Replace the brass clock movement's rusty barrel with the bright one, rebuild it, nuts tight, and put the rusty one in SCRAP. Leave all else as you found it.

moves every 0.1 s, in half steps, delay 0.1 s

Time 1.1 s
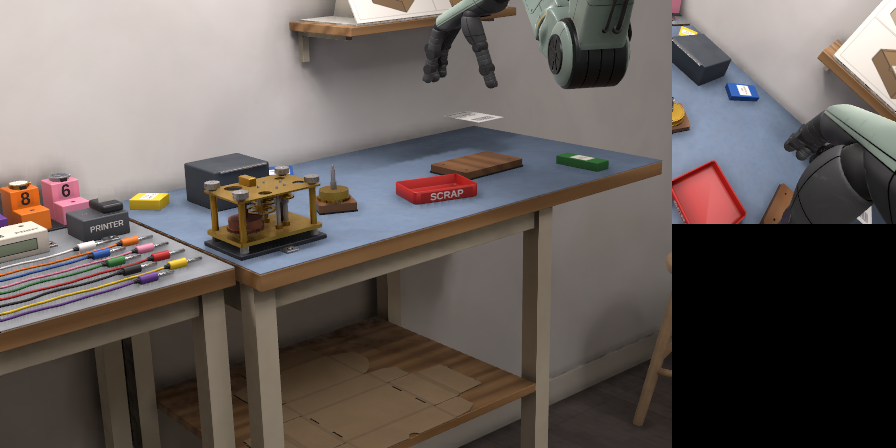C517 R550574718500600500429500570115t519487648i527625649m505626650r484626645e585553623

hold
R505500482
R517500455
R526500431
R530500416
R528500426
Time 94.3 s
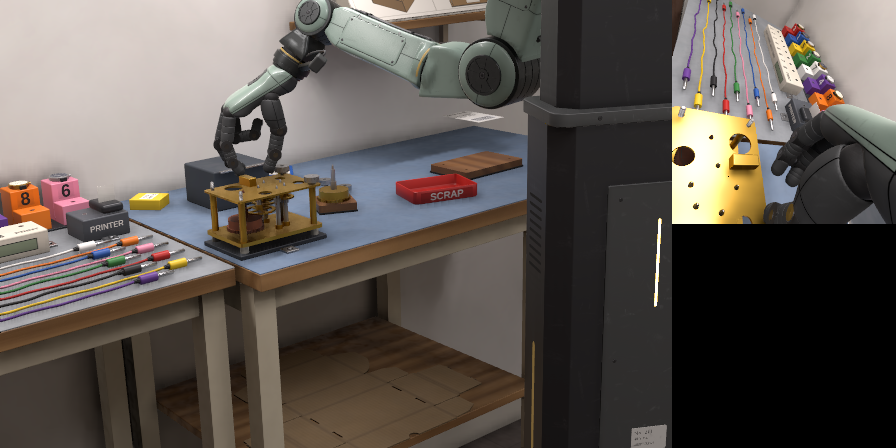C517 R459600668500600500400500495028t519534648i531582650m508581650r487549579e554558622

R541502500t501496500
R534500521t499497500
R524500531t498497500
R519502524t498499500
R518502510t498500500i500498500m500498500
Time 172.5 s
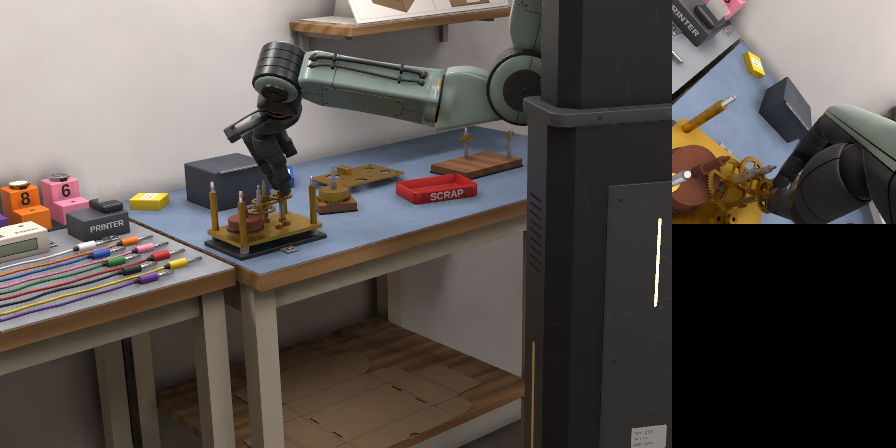C517 R469605659523593528452486587000t519546649i522567650m508552587r487549578e559561606

Rt503516494i503484494m500500496r500500497
Rr500500497
Rm500500496r500500497
R500498500t503515495m501500496r500500497
R500490500r500501497
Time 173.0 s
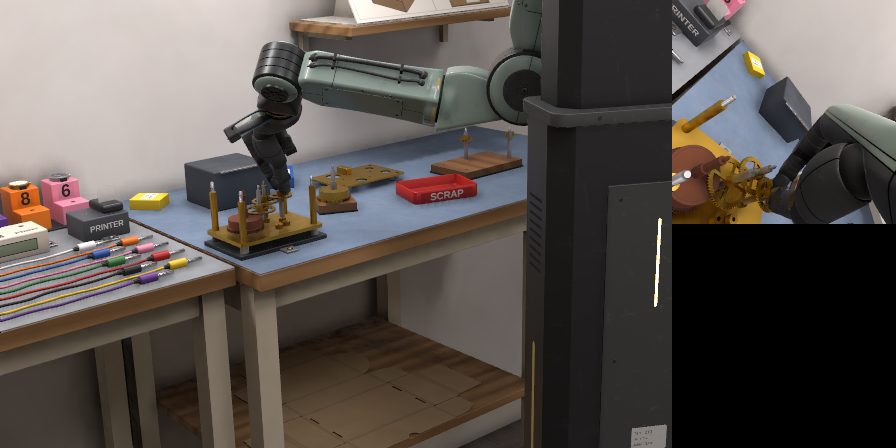C517 R469605659523593528452486587000t519547648i522567650m508552581r487549572e559561606

R500480500m500500496r499501497
R500470500
R503462499m500501498r500501498
R503448499
R502438501t504516495m500501499r500502499
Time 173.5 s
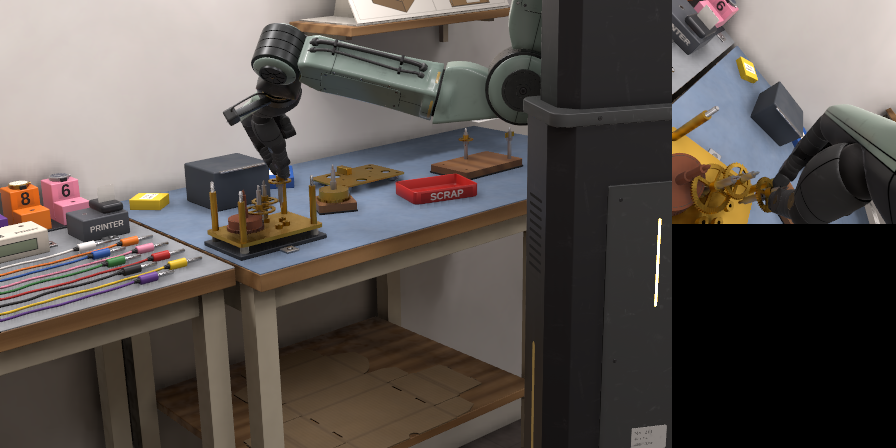C517 R469598659523593528452486587000t519547648i522567650m508553577r486550568e559561606

R502432501
R504434505
R523452524
R548476549
R570496568
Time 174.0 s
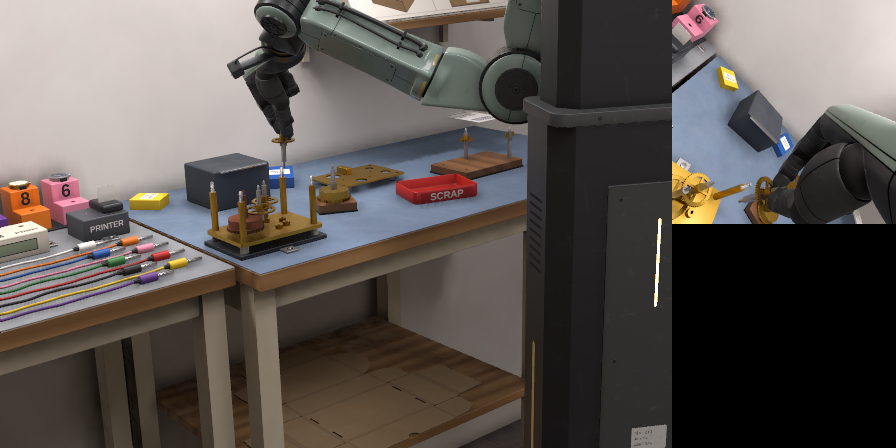C517 R473582662523593528452486587000t520547649i522567650m508554576r486552568e557560607

R580506575
R582510579
R580512578
R580514578
R580518578
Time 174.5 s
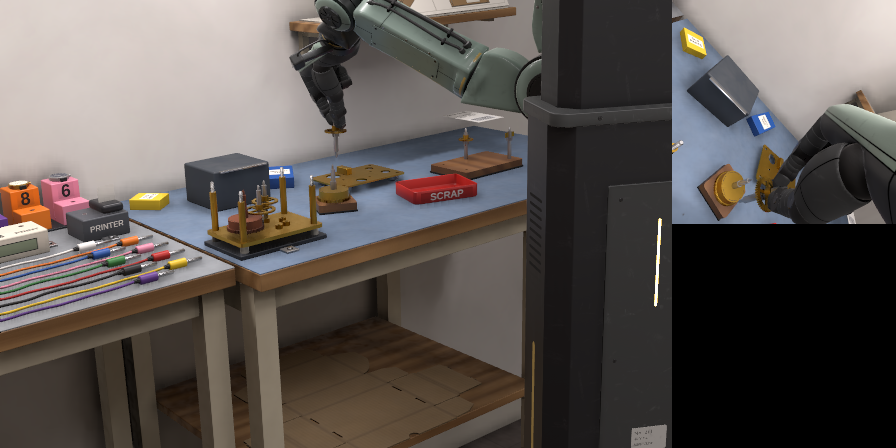C517 R495584684523593527452487587000t520547649i522567650m508554576r486552568e571562606

R580522578
R580524578
R580528578
R579530577
R579528577
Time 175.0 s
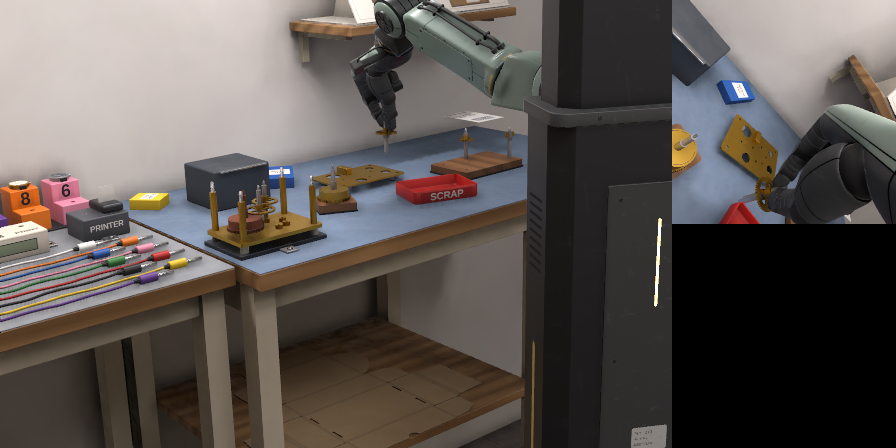C517 R517591705523593527452487587000t520547649i522567650m508554576r486552568e577562603

R579526577
R579524580
R579522580
R579520580
R580518578
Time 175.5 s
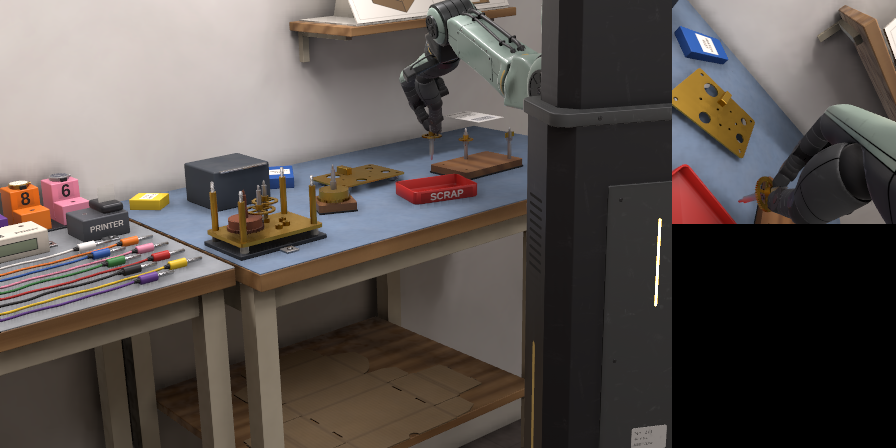C517 R539598727523593527452486587000t520547649i522567650m508554576r486552568e576562607

R580518578
R579518580
R575516575t505516495
R568514567
R550510550
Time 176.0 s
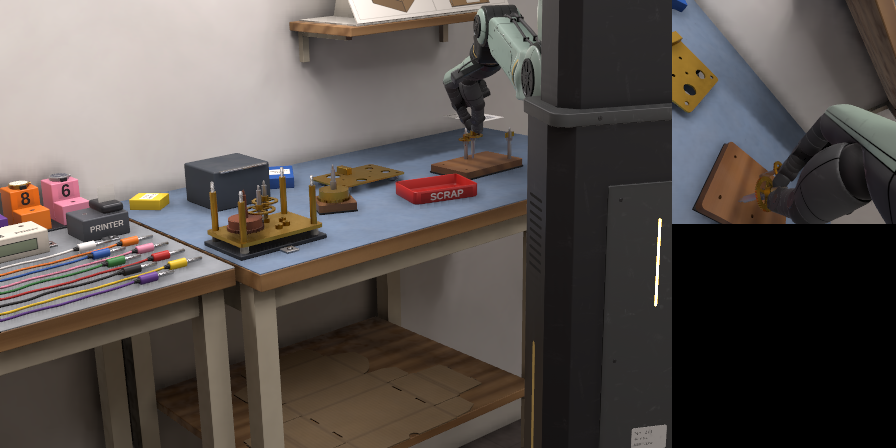C517 R561602748523593528452486587000t520547649i522567650m508554576r486552568e575561621

R532506533
R515502515
hold
hold
hold
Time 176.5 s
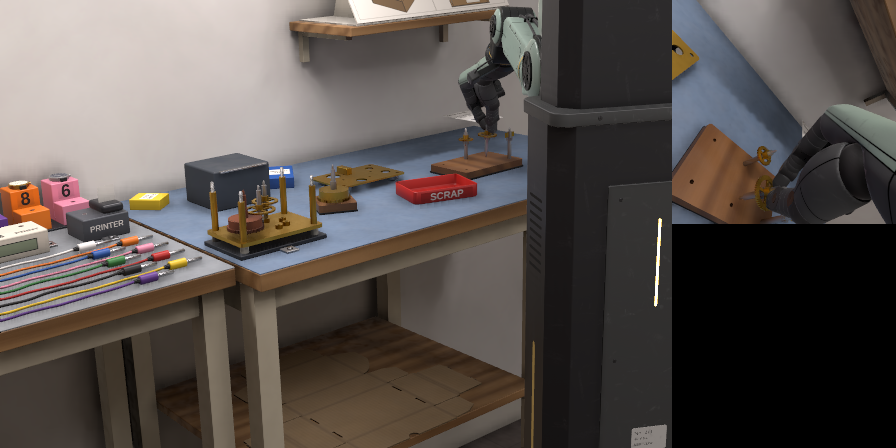C517 R568603754523593528452486587000t521546649i522567650m508554576r486552568e576559628

R500508500498500495500
R500514500496500491500
R500514500495500493500
R500514500
R498512499
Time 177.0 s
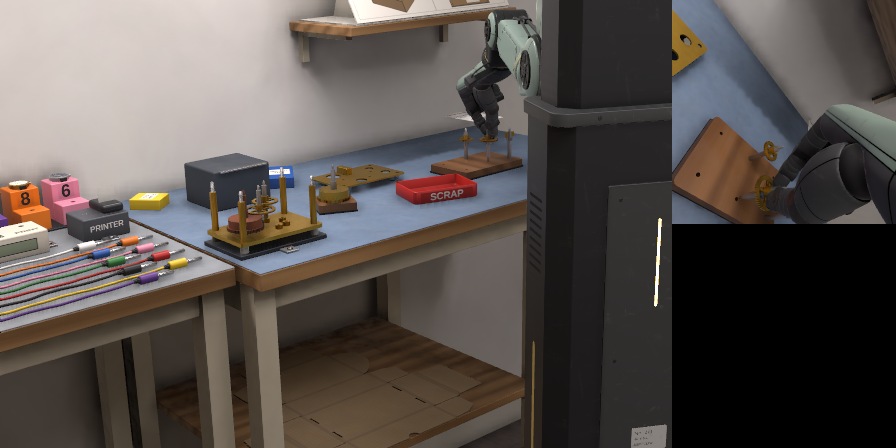C517 R568606754528593525452491587000t521546649i522567650m508554576r486552568e576559629

R498508499
R500504500
R500502500
hold
hold
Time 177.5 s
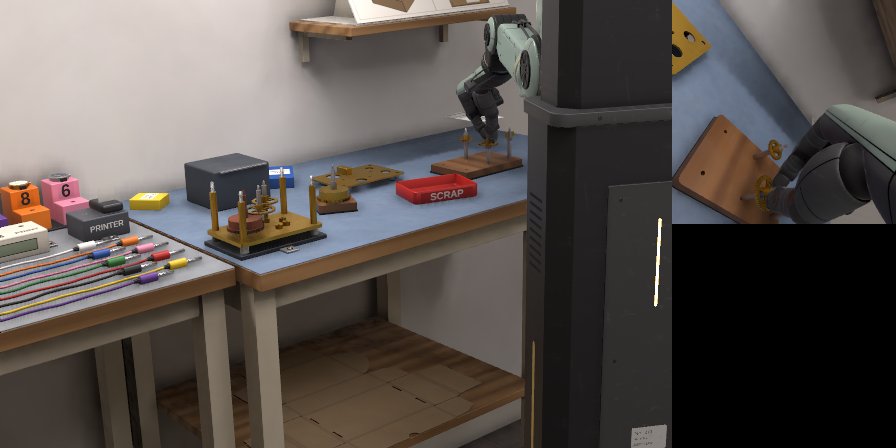C517 R568608754528593525452491587000t521546649i522567650m508554576r486552568e576559629

R500504500
R500506500
R500506500
R500504500t502512496i501488496
Rt501504499i501496499
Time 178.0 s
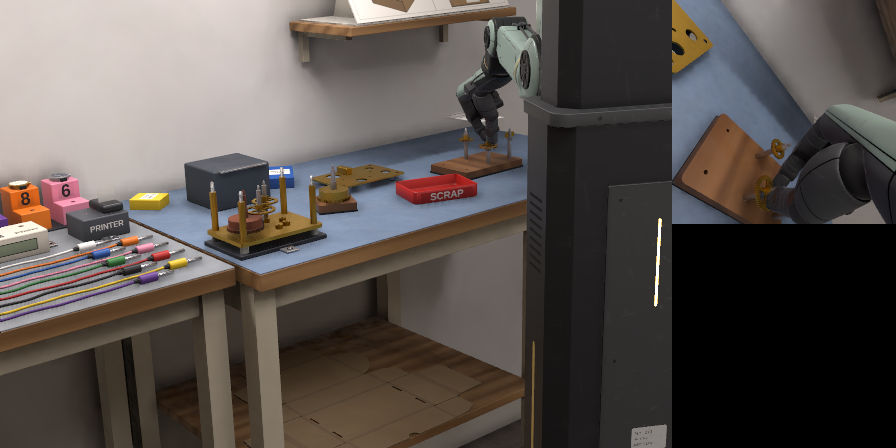C517 R568609754528593525452491587000t521546649i522567650m508554576r486552568e576559629

Rt500499500i501500500
R500500500i501500500
Rt500499500i499500500
Ri499501500
Rt501497499i500503499
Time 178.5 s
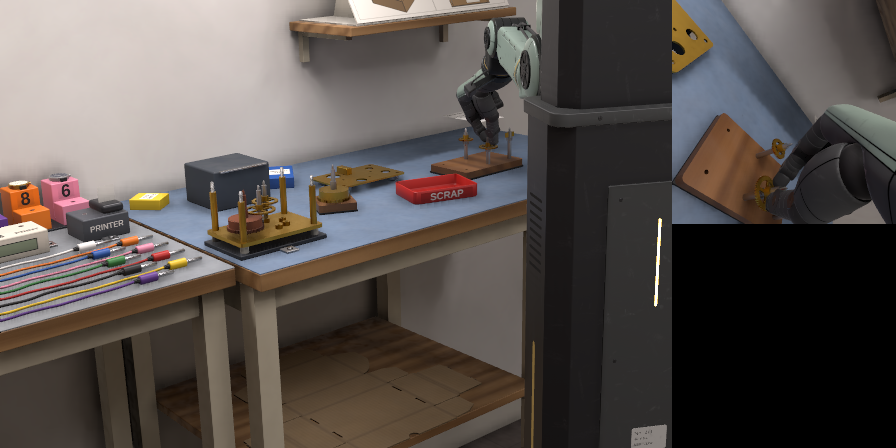C517 R568609754528593525452491587000t520544649i522569651m508554576r486552568e576559629

Rt500492499i499507499m500499503r500499503
R500498500t499493500m500500505r500499506
R500480500t499496500i499502500m500497507r500499506
R496460495t499500500m500499508r500499506
R478460479500498500500m500501505r500498505
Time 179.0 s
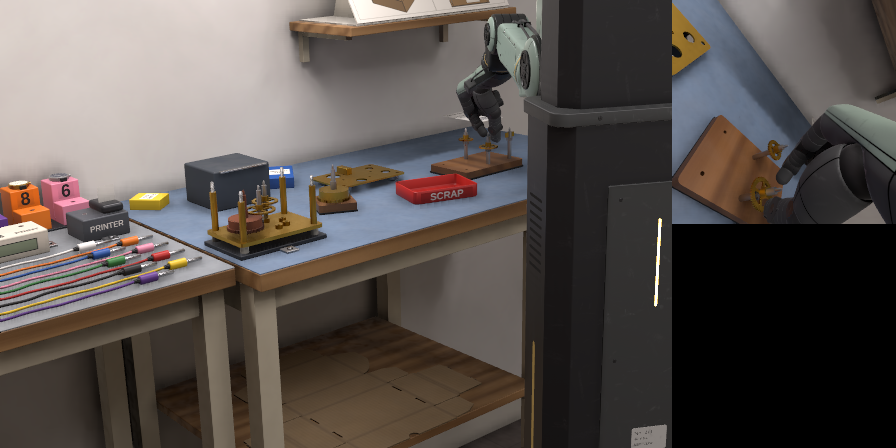C517 R568606754528593526452490587007t520537649i521575650m508551582r486551574e576559629

R455470457500496500500m500502504r500498505
R433474436500492500500m500500503
R413472421500490500500m500500503
R404474413499490502500
R403476410499488502500
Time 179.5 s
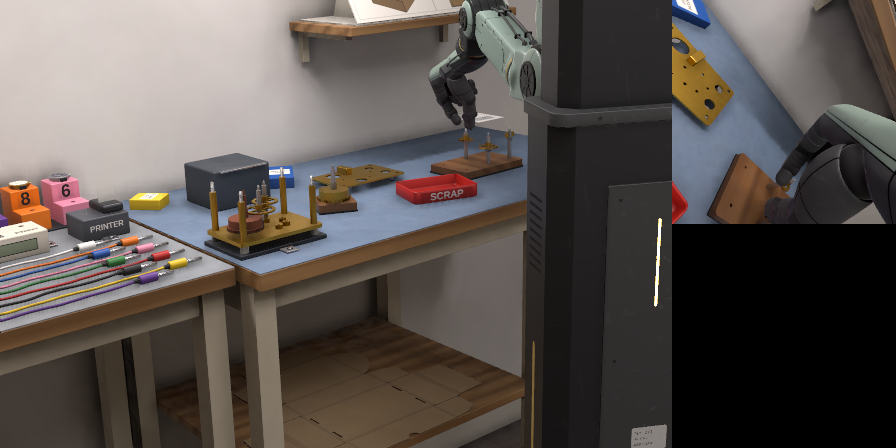C517 R550598738526592528446490584006t520538648i521574650m508552589r486548580e574561618

R401480409499486502500
R401486409501484503500
R400492409499484502500
R401494407499484502500
R400496409499482502500
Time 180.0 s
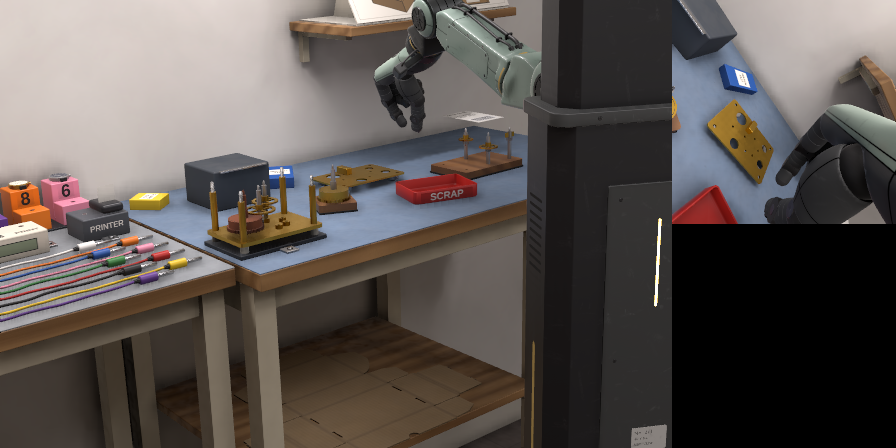C517 R523593713521592532436489576006t520538648i521574650m508553589r486548580e577562604

R400500409498482504500
R400502409498482504500
R399504406498482504500
R399506406498480504500
R400508409498480504500
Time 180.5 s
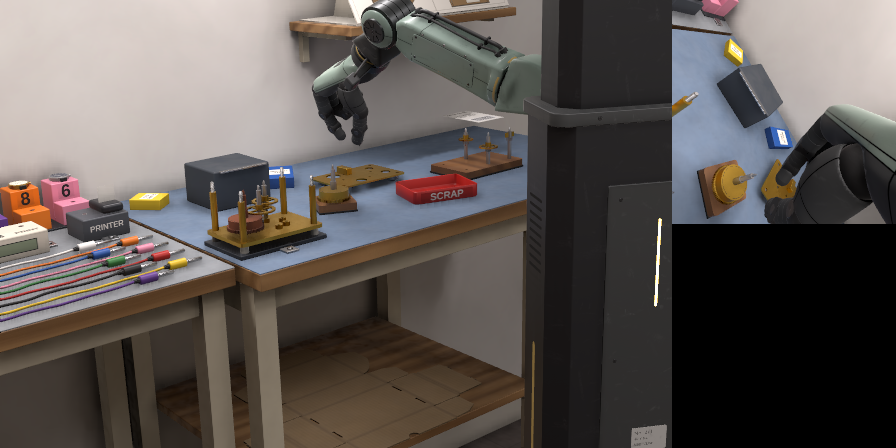C517 R495593688514593535424487564006t520538648i521574650m508553589r486548580e580562601

R398508408499480502500
R399510410499482502500
R408514418498484504500
R422518430498484504500
R447522451496488503500
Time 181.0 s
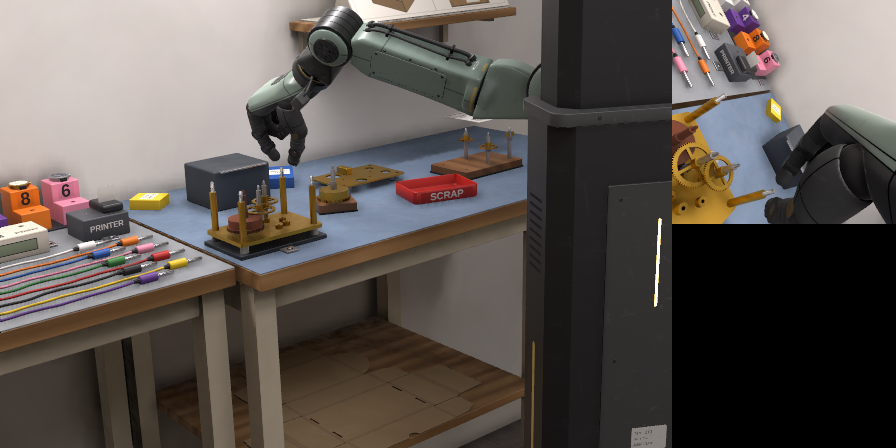C517 R469596664507593537415486551006t520538648i521574650m508553589r486548580e574562604

R468522471497494501500
R484514487499496502500
hold
hold
hold
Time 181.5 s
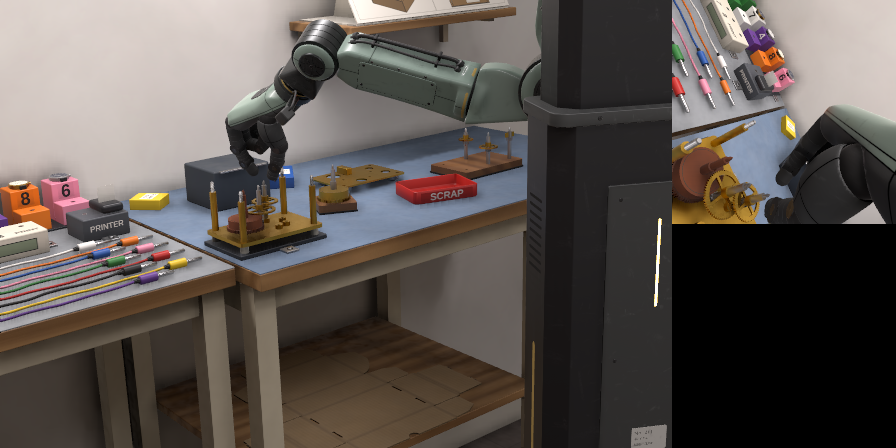C517 R462599658504593537413486547006t520538648i521574650m508553589r486548580e571562605

R501516503
R501530503
R502532501
R500526500
R501514498
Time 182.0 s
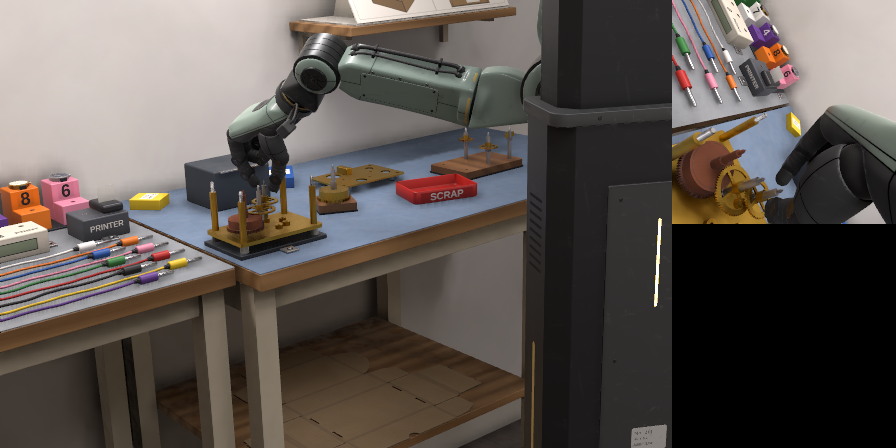C517 R463605659504593537413486547006t520538648i521574650m508553589r486548580e571562605

R501504498
R500500500
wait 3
R498500499t500501500i500499500
Rt500504500i500496500
Rt500504500i500496500
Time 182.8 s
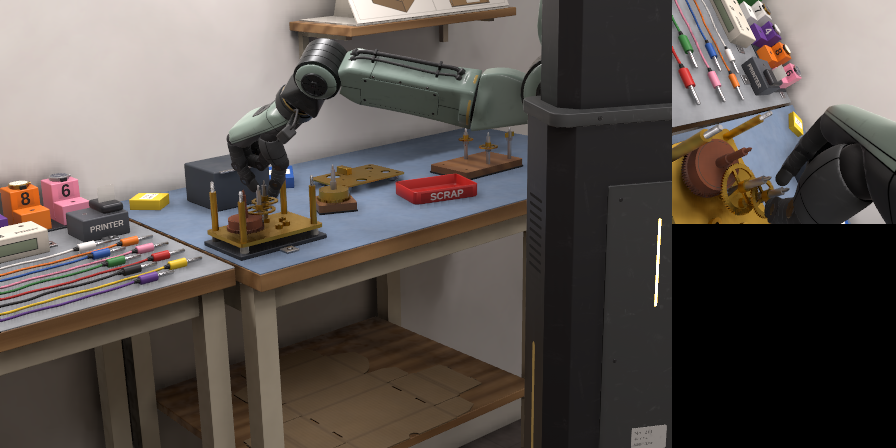C517 R462606658504593536413486547005t520539648i521574650m508553589r486548580e571562605

Rt500504500i501495500
Rt500504500i501495500
Rt500504500i501495500
Rt500502500i500497500
Rt500504498i500495498m500500499r500500499
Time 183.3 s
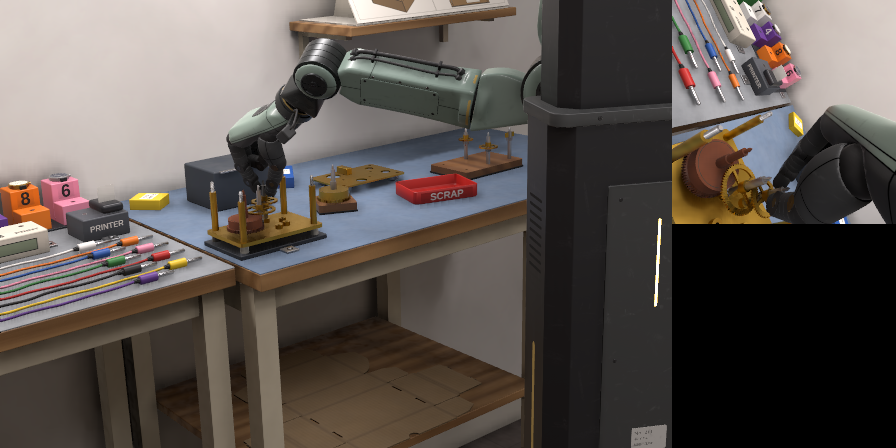C517 R462606658504593537413486547000t520543649i522568651m508553589r486548580e571562605

Rt501510496i502490496m500500496r500500496
Rt502515494i503486494
Rt502515495m500500496r500500496
Rm500500496r500500497
Rm500500496r500500497
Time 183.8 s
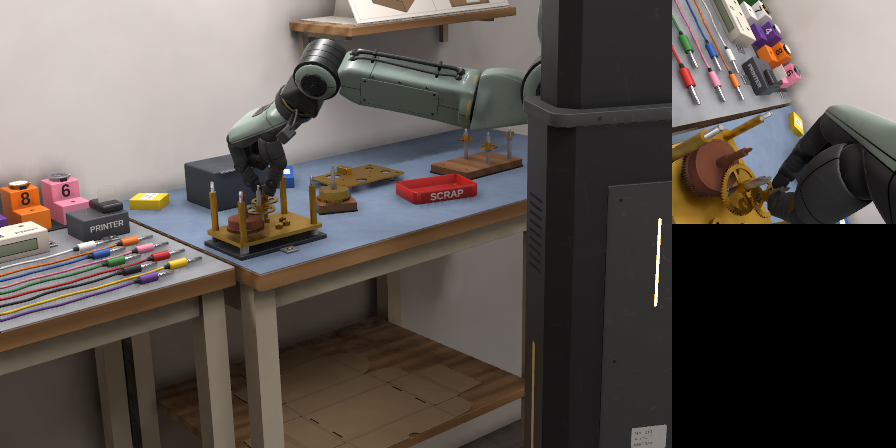C517 R462606658504593536413486547000t519545648i523566649m508553584r486548575e571562605

R500496500m500500496r500501497
R500488500
R500480500m500500496r500501497
R502470501
R501460503t503514496m500501497r500501497
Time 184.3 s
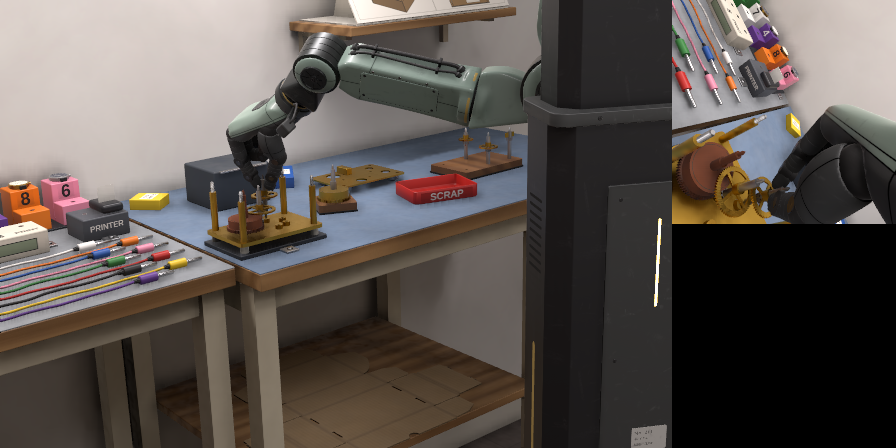C517 R462603658504593536413486547000t519545648i523565649m508553578r486550570e571562605

R501446503
R499434502
R502428501r500501499
R506430506
R529450530
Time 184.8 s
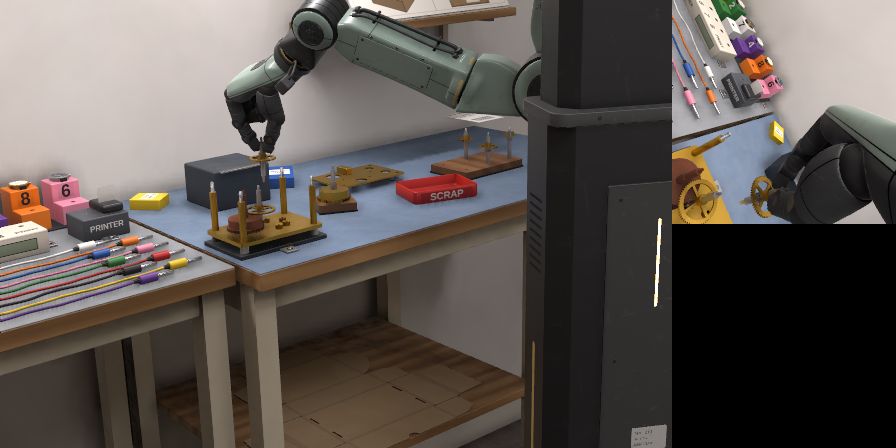C517 R463586659504593537413485546000t519545648i523566649m508554576r486551568e569562605

R554476555
R572498573
R577510583
R576520585
R573522588
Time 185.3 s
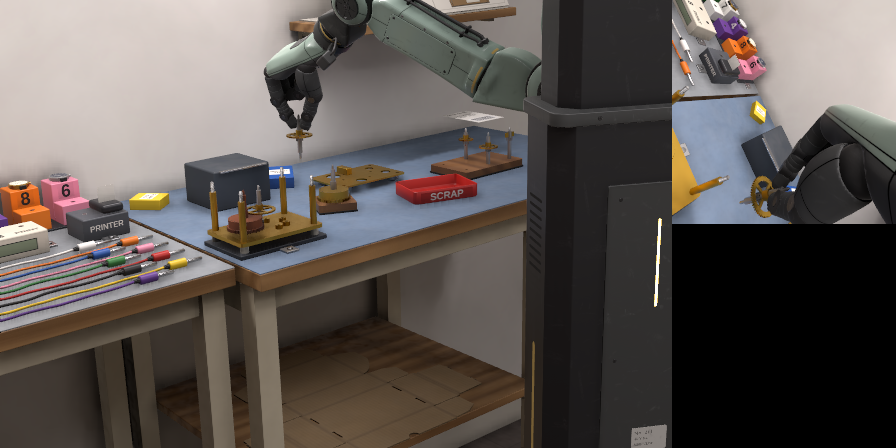C517 R480583677504593536413486546000t519545648i523566649m508554576r486551567e574562605

R573524588t504514495
R575526589
R575528587
R573526588
R573524588
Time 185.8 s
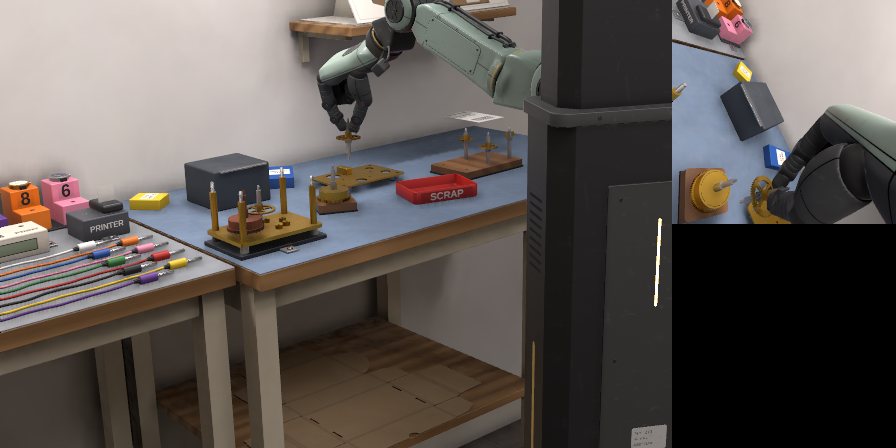C517 R500590701504593536413486546000t520545648i523566649m508554576r486551567e577562604

R572524590
R573524588
R572522590
R572522590
R573522588
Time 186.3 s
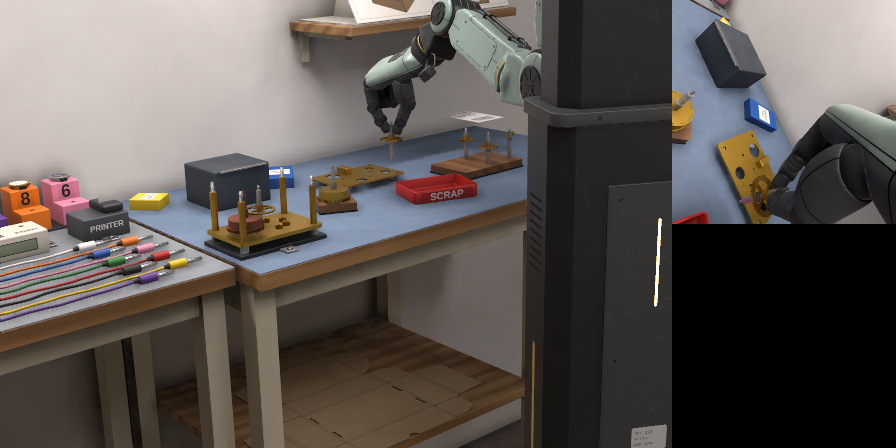C517 R520597726504593536413486546000t520545648i523566649m508554576r486551567e574562613

R573520588
R570518589
R568518585
R561516577i501488496
R546510557
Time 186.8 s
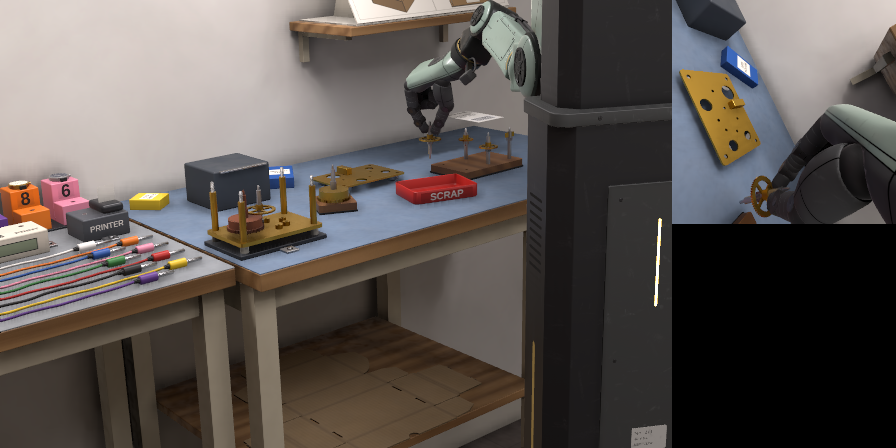C517 R540603750504593536413486546000t520545648i523566650m508554576r486551567e574558632

R530506537
R514502517
hold
hold
R499500497
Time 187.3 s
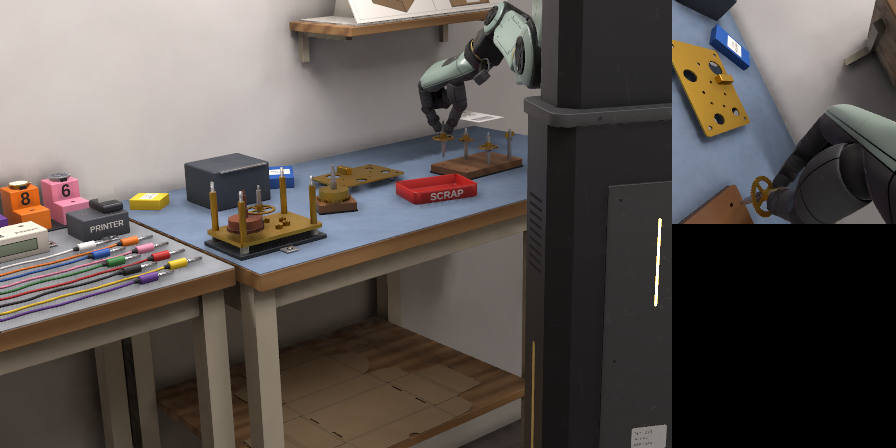C517 R545604757504593536413486547000t520545648i522566650m508554576r486551567e576555641

hold
R501506498502500501500
R502514496506500501500
R500516496506500501500
R499514497504500502500
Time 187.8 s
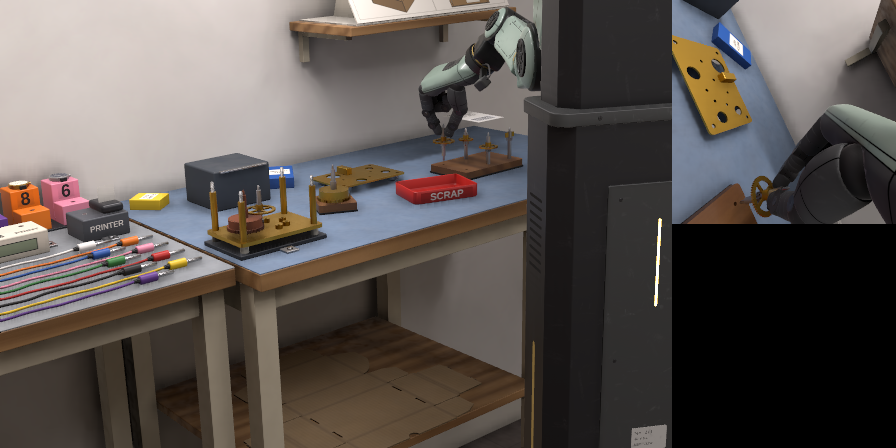C517 R546606756504592539413484546000t520545648i522566650m508554576r486551567e576556639

R500512500
R502512501
R500508500
hold
hold
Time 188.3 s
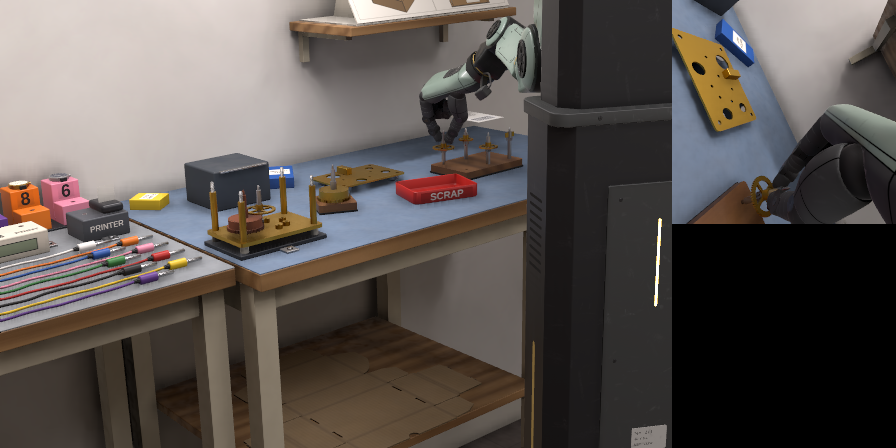C517 R546609757503592540413483546000t520545648i522566650m508554576r486551567e576556638

hold
R500504500
R500506500
R500506500
R500506500t503510497i501490497
Rt501503499i500497499
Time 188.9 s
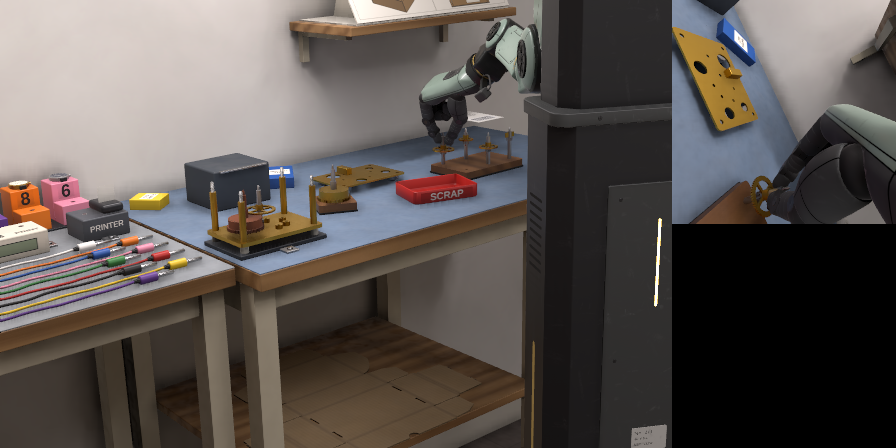C517 R546610757503592540413483546000t520545648i522566650m508554576r486551567e576556638

Rt500499500i501500500
Ri500501500
hold
Rt500499500i499501500
Rt501497500i500503500
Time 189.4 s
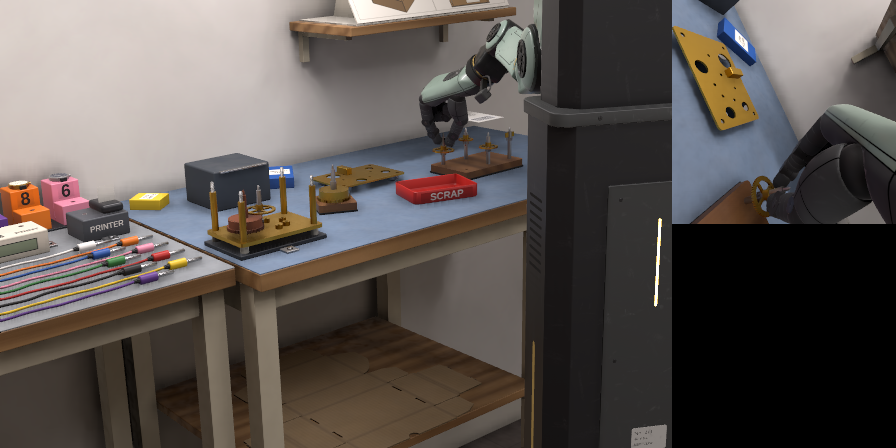C517 R546610757503592540413483546000t520543648i522568650m508554576r486551567e576556638

Rt501495500i500504499
R500496500t500497500i500504500m500500501r500499501
R500480500i499503500m500498504r500498506
R497462496t499499500i499502500m500497506r500497508
R487460482m500499508r500498508
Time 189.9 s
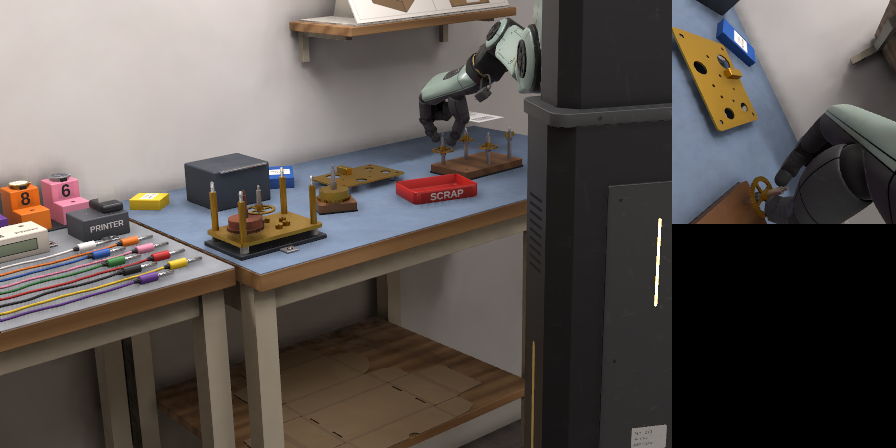C517 R546609756503592540413483546005t520539648i522573650m508553578r486550569e576556638

R470468463500502500500r500499506
R448470437500504500500m500500503r500500504
R431470414498504499500m500500503
R423472403498504499500
R420474401500504500500m499500503
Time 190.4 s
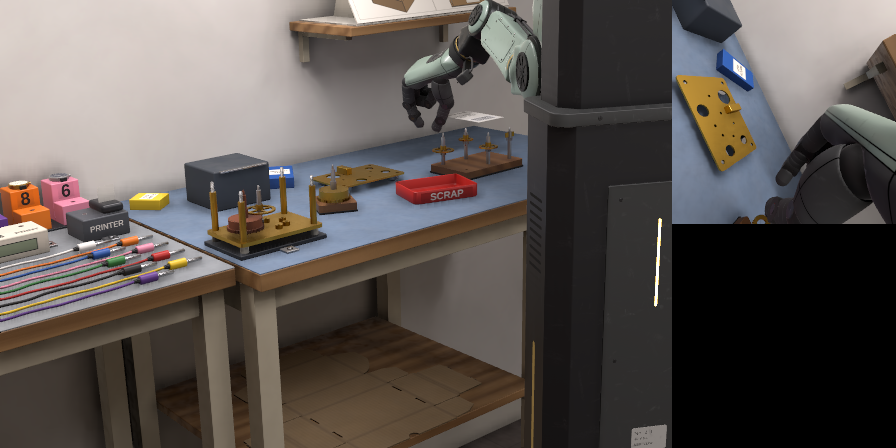C517 R535599743504592539414483548005t520539648i521574650m508551586r486548579e574560626

R418480400500504500500m499501502
R420484401497504501500
R421488402497504501500m500501501
R424494406497504501500
R426496410499504502500
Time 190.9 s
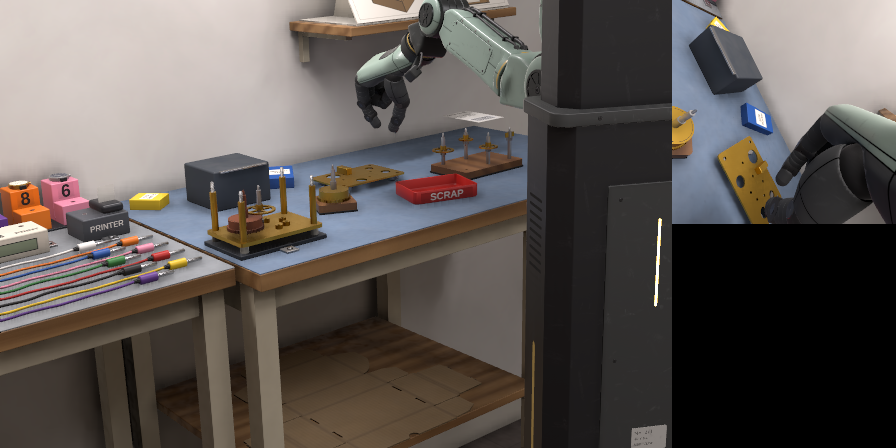C517 R513594715507592539416484552005t520539648i521574650m508552589r486548579e575562607

R429498413499506502500
R431500414497506501500
R432502415497504501500
R432502415497504501500
R431504414497504501500
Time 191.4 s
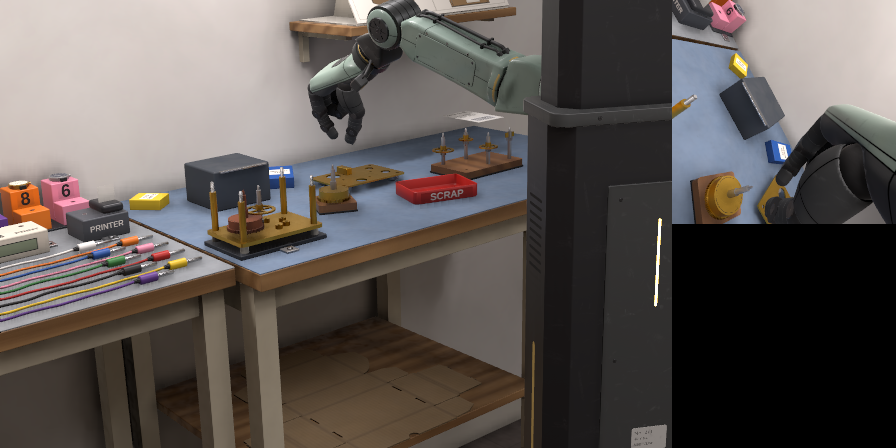C517 R493593691509592538419485557006t520539648i521574650m508553589r486548579e579562601

R431504414497504501500
R429506413497506501500
R426508410497506501500
R427512412498504499500
R433514418498504499500
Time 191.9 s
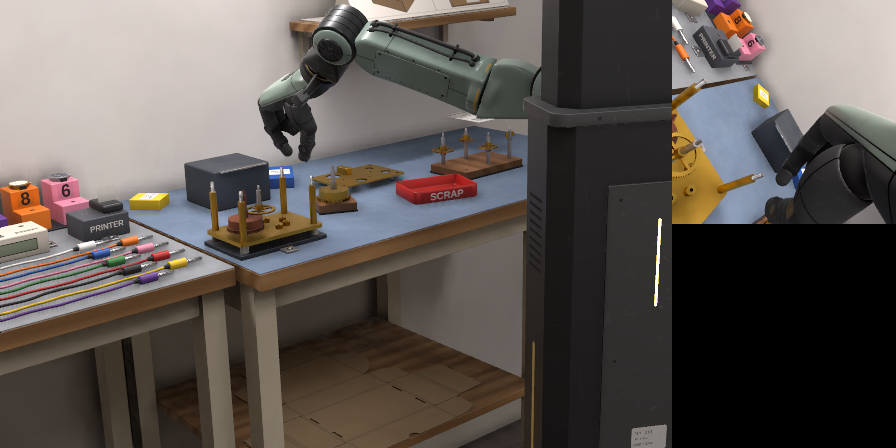C517 R473594666511593536422485561006t520539648i521574650m508553589r486548579e574562604

R445516433497504501500
R464520457
R482518479497502501500
R493508492
hold
